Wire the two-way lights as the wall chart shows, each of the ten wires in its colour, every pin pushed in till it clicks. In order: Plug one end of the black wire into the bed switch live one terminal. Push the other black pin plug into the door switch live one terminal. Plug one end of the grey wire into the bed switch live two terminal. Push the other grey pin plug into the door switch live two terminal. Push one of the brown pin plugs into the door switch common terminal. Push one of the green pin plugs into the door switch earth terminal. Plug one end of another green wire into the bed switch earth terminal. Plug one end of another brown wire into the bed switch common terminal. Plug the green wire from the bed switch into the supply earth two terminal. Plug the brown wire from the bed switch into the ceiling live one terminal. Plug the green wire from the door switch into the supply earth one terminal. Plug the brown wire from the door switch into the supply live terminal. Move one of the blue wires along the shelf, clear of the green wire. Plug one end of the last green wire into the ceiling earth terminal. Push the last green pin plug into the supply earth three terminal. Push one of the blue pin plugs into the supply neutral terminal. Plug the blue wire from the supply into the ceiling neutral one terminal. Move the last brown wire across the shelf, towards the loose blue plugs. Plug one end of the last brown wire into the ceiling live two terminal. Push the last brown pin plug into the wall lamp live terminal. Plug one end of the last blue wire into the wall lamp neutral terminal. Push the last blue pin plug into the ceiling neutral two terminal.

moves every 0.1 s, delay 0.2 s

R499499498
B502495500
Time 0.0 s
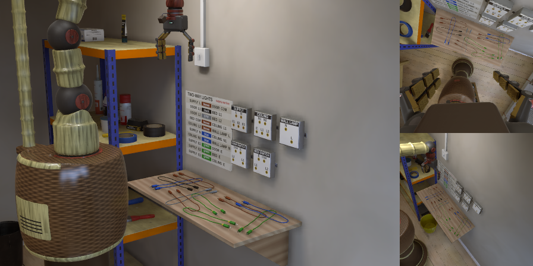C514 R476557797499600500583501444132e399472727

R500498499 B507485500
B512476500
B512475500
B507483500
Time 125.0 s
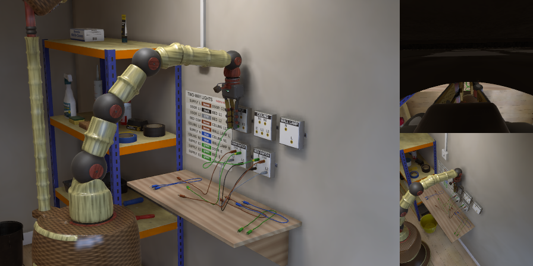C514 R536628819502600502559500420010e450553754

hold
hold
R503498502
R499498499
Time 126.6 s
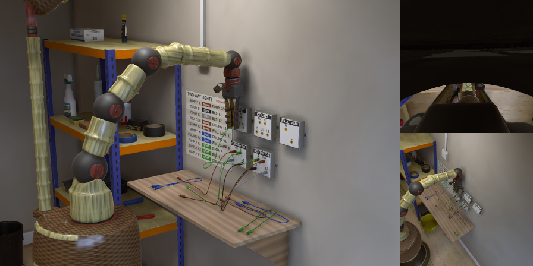C514 R537628819503600502559500420021e450552754

R498498499
R494494497
R489488493500498500500
R479481486500492500500
R470477481500486500509
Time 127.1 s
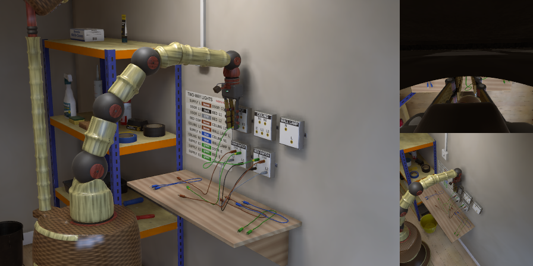C514 R536628818503600502559500420021e449551753

R459482484500480500500
R452491491500475500500
R447504499499473501500
R446513505499473501500
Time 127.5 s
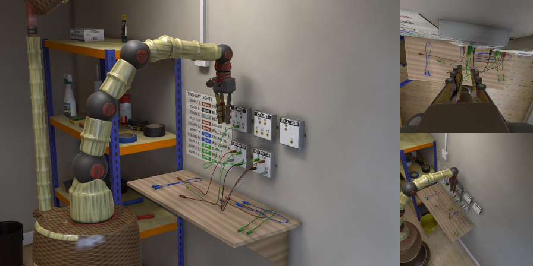C514 R524620812503600504574500432021e438544745

R449523507499473501500
R452529505499472501500
R455534504499473501500
R458537503500473501500
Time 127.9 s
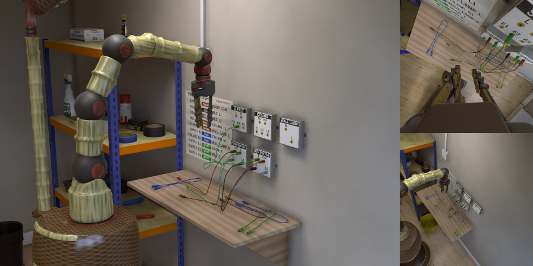C514 R502626813502600504594499466030e425539739

R462540503500473501500
R466543503500472500500
R472546503500472500500
R480550502500472500500
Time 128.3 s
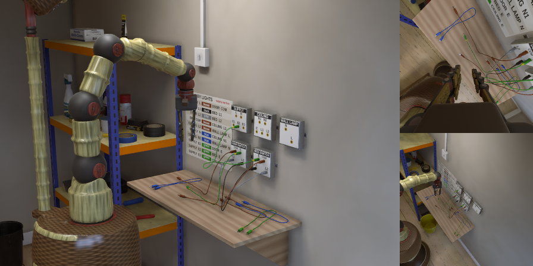C514 R484642815500600503600500506030e418539737

R488553500500472501500
R495555499500472501500
R499555499500473500500
R501554498500474500500
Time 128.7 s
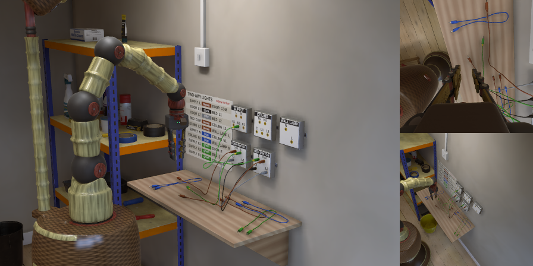C514 R475664816499600502588500547030e420542742

R508548499500479500500
R516540500501485499500
R518526500501492499500
R516514499
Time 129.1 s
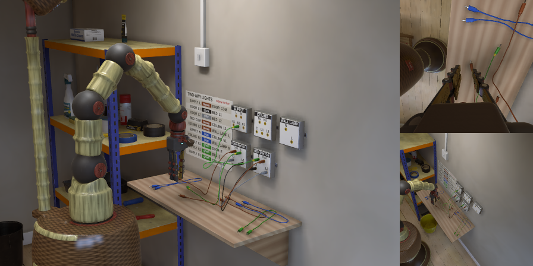C514 R476687816497600501566501576030e428549752

R509503499
R502500499
hold
hold
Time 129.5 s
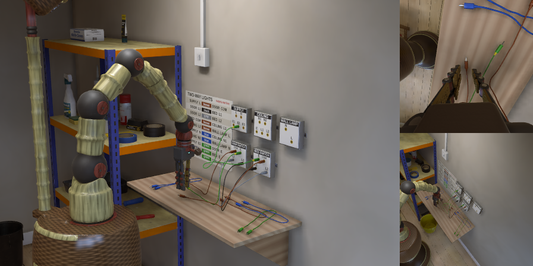C514 R482696816498600501560500580030e434554757

hold
hold
R501498499
R501497498
hold
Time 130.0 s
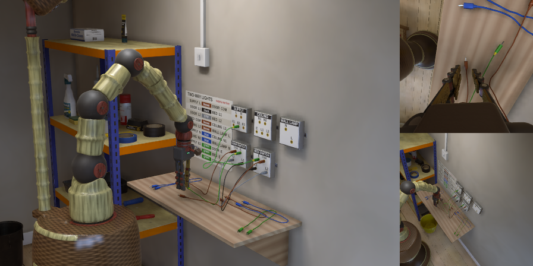C514 R482696816498600501560500580030e434554757

Re506499506
R500499499
hold
R500503499500500500488
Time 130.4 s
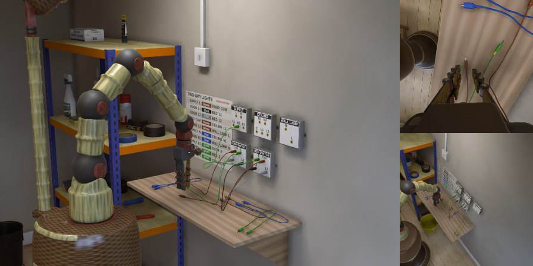C514 R482695816498600501560500580031e434553757

R500509498
R501517498
R501524498
R501524498
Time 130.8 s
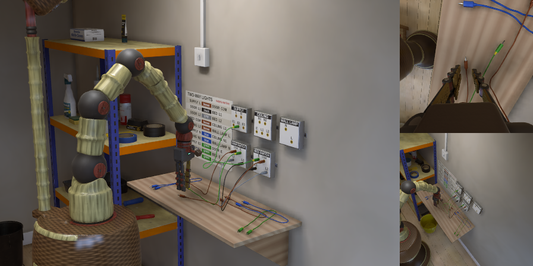C514 R482697816498600501560500580030e435554758

R500517498
R499508498501501500500
R499502498
R499502498500500500482
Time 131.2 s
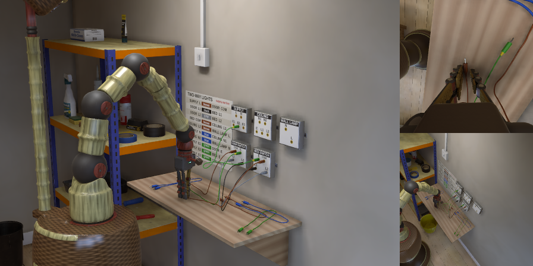C514 R483707816498600501560500580018e439558762

hold
hold
hold
hold
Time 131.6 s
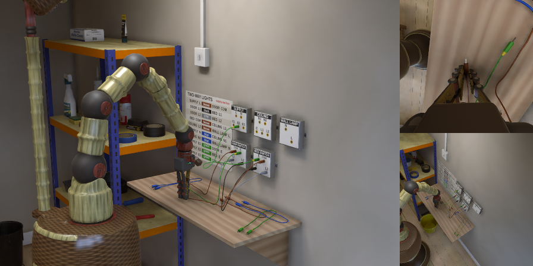C514 R482707815498600501561500580012e439559762

hold
hold
hold
R501493499
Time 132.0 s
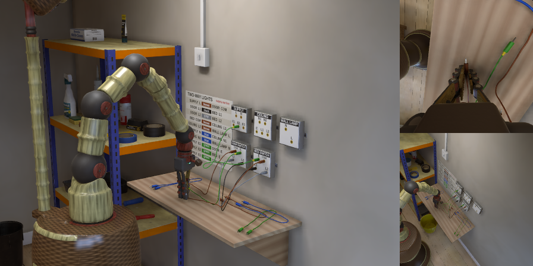C514 R482707815498600501560500580010e439559762

R500485497
R490475489
R480471479500502500500
R481470467500507500500
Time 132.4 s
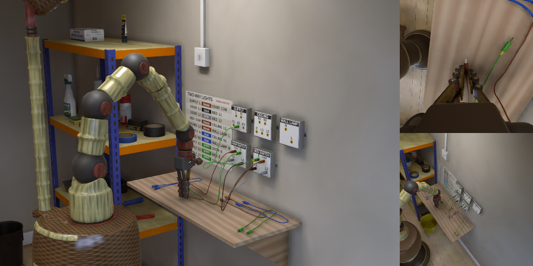C514 R483705816498600501560500580010e438557760

R488474458500513501500
R499475451500519501500
R509473446499523501500
R519470446499524501500
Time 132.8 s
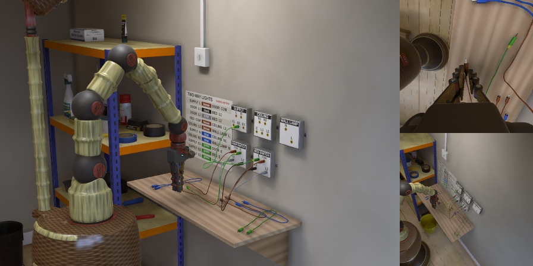C514 R476693803499600503568499573010e428548747

R526469449499525501500
R531469452499525500500
R534469455499525500500
R537467459499526500500
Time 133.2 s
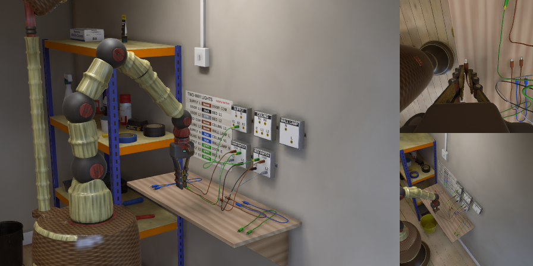C514 R483682781498600504589500546010e421542732

R539465464499526500500
R541461474499527500500
R543458485499528500500
R544456498499527500500
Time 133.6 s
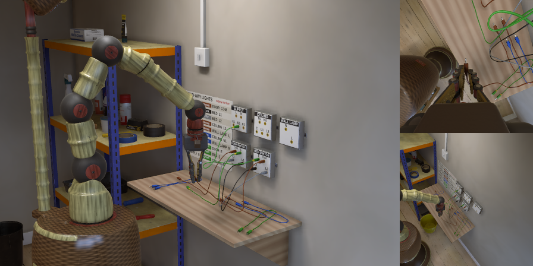C514 R498668765499600505599500511010e420540725

R543456508499526499500
R542456516500526499500
R541455520500525499500
R541455521500524500500
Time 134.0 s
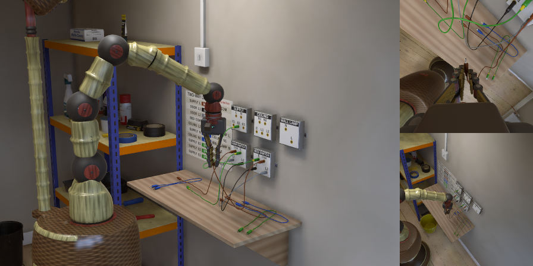C514 R516651763501600504596500472010e426539726

R541456522501524499500
R541457522501524499500
R539461521501523499500
R538480521501518499500
